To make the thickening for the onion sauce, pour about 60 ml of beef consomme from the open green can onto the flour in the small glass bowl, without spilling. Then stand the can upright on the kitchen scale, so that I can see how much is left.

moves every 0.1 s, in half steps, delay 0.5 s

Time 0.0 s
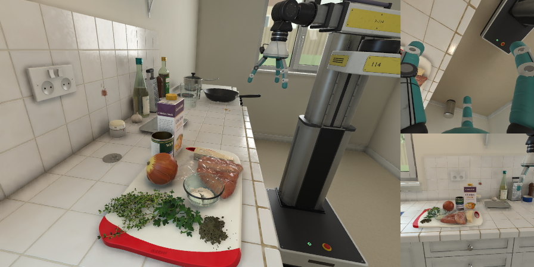C524 R574528457500600501599500484142t500418647i571541647m429541647e599467463

hold
R498500498500504500500t500504500i497498500m503498500
R492500494500512500500t500507500i494497500m506497500
R482500486502524502500t500510500i492495500m508495500
R471500479502538504500t500510500i491495500m509495500
R459500471502554504500t500509500i491495500m509495500
R449500465502570504500t500506500i491495500m509495500
R441500460502578506500t500505500i491495500m509495500
R439500458502582508500t500505500i491495500m509495500
R439498458500584510500t500506500i491495500m509495500
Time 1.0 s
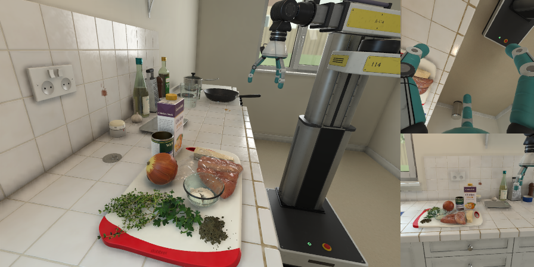C524 R572528455499600501596501472130t500427647i563536647m437536647e597467461

R439498458498584510500t500507500i491494500m509494500
R439498458498584510500t500508500i497498500m503498500
R439498458498584512500t500508500i496498500m504498500
R441498456496584512500t500508500
R441498458494584512500t500500499i493496499m507496499
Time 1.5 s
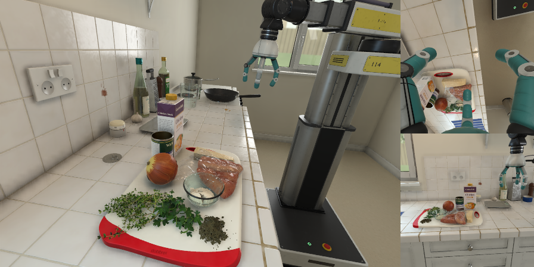C524 R557528446495600505558507419102t500438647i550529647m450529647e586467451

R439498458494584514500t500511499i481489496m519489496
R439498456494584514500t500502500i500500499m499500500
R441498456492584514500t500502500i505503501m495503501
R439498458490584514500
R439498458490582516500
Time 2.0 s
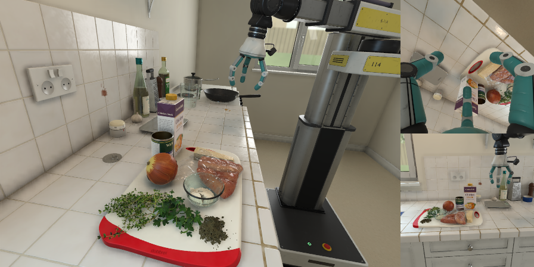C524 R541528434490599509484507402083t500450647i542525647m458525647e572467439

R439496456490582516500i502501500
R441496456488582516500
R441496456486582518500
R441496456486582518500
R439496456486582518500
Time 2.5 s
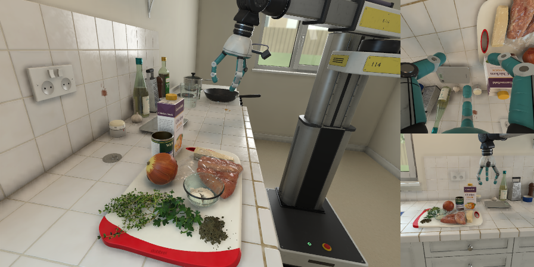C524 R524527423485598512420495440078t500453647i540523647m460523647e558467426

R439496456484582518500
R439496458482582518500
R441496456483580520500
R441496456483580520500
R441496456481580521500
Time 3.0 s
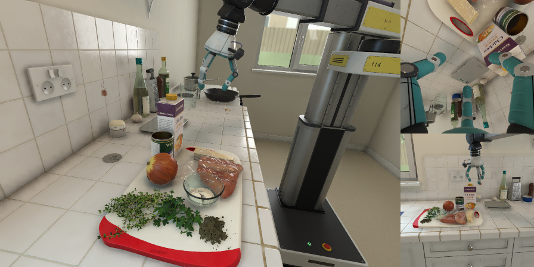C524 R508526411479597515403478511079t500452646i542524647m459524647e545467414

R439496456481580521500
R443496457481576521500
R447496459481570521500
R455496465482560518500
R465496473486548514500
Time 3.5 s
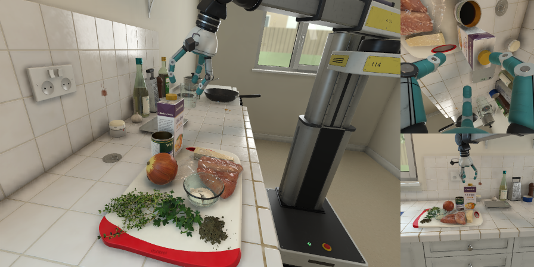C524 R492525400474595518442470576079t500452646i542524647m459524647e532467401

R475498481490534510500
R484498488492522506500
R492498494496512504500
hold
hold
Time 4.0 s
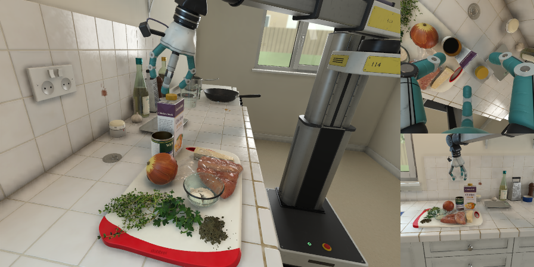C524 R478524389469593519503481598079t500452646i542524647m459524647e520467390

hold
R500500504498502500500
R498500508
R500500508500502500500
hold
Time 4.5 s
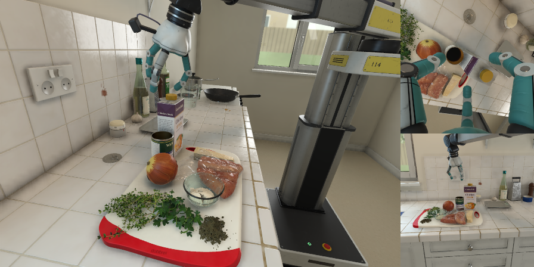C524 R475524387468593520518485597079t500452646i542524647m459524647e517467386

hold
hold
hold
R500508500e500508500
R500520498e500520500
R500534500e500534500
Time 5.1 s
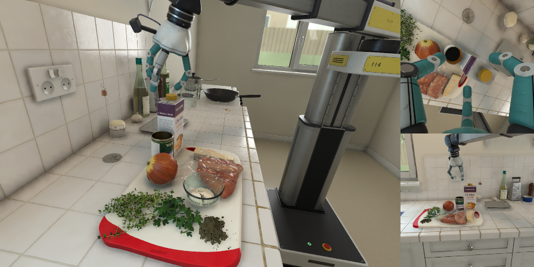C524 R475524388468593520520486597079t500452646i542524647m459524647e517467388

R500546500e496542502
R500558500e494546504
R500560500e492546504
R500556500e496546502
R500554500e500544500
R500556498e500544500
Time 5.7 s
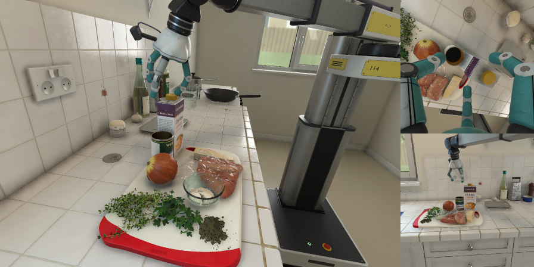C524 R475529388468593520520486597079t500452646i542524647m459524647e517471387

R500554500e500544500
R500556500e500544502
R500554500e500544502
R500552500e500544500
R500544500e506544498
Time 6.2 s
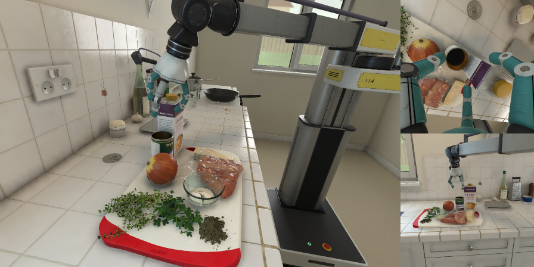C524 R475542388469593519520486597079t500452646i542524647m459524647e516483388

R502530500e506532498
hold
hold
hold
R500506500e498506500
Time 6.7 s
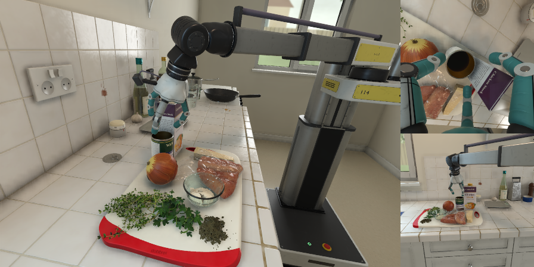C524 R474554388469593520520486597079t500452646i542524647m459524647e516496388

R500520500e498520500
R500538500e498536502
R500550500e496544502
R500552500e498546502
R500544500e500544500
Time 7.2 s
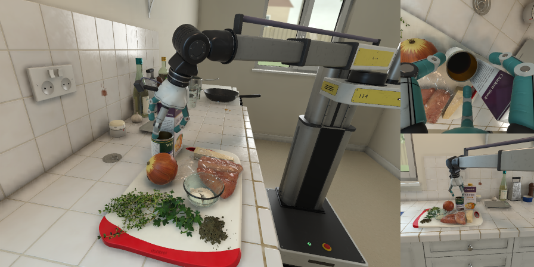C524 R475557388468593520520486597079t500452646i542524647m459524647e517500387

R500528500e502530500
hold
hold
hold
hold
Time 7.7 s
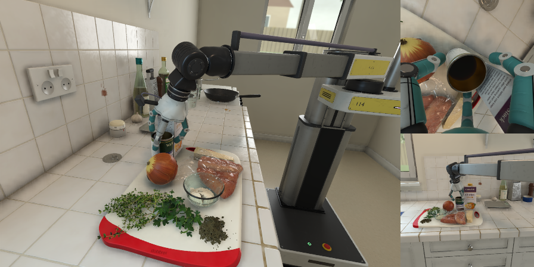C524 R475567388469593520520486597079t500452646i542524647m459524647e517509388

Rt500501500i499499500m501499500
Rt500505500i496497500m504497500
hold
Rt500505500i496498500m505497500
Rt500505500i495498500m505498500
Rt500505500i495498500m505498500
Rt500505500i495497500m500500499
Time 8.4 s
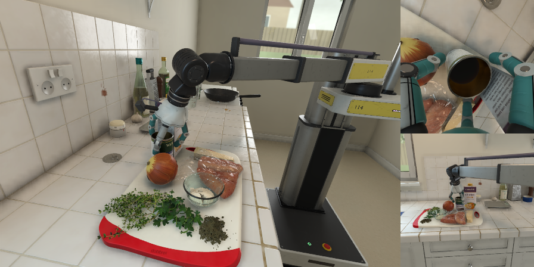C524 R475570388468593520520486597079t500452646i542524647m459524647e517513387

Rt500499500i495497500
Rt500505499i493496498m508495498
Rt500512497i486491496m518490496
Rt500518495i480488492m524486492
Ri480489493
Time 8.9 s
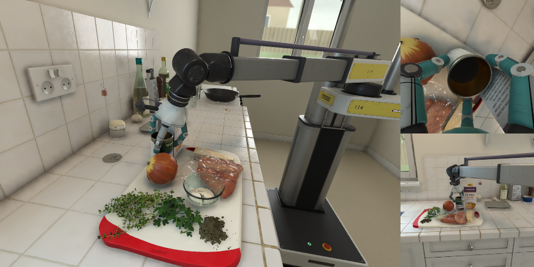C524 R475570388468593520520486597066t500460647i535521647m465521647e517513387

Rt500517495i479490493m521487493
hold
Rm521486493
hold
R500492498e500492500
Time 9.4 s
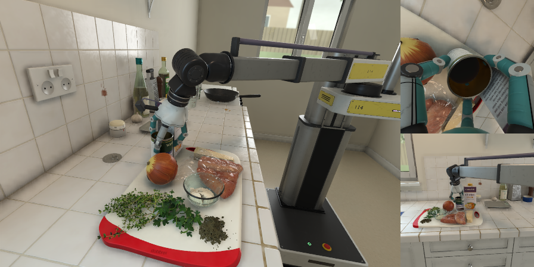C524 R475570388468593520520486597061t500461646i533518646m466520646e517513388

R500478498e500478500
R500462500e502464500
R500448502e504456500
R500438500e510454496
R502440500e508454498
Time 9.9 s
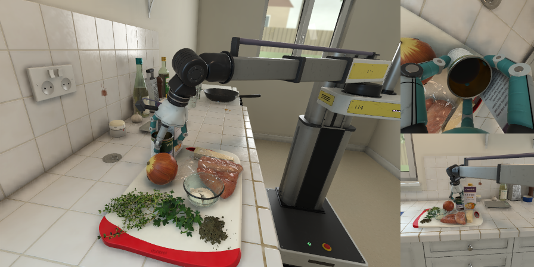C524 R475570388468593520520486597061t500462646i533518646m466520646e517513388

R502442500e504454500
R500444502e500456502
R500444500e500456500
R500448500e500456502
R502458500e494456504
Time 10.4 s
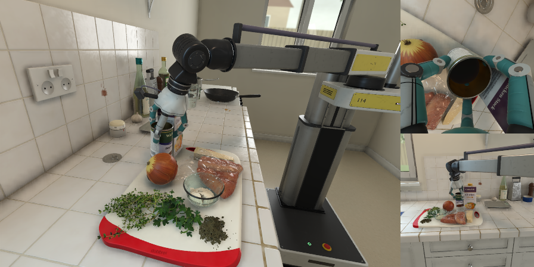C524 R474560388467592521520485597061t500462646i532519646m466520646e517503387

R500474500e496474504
hold
hold
hold
hold
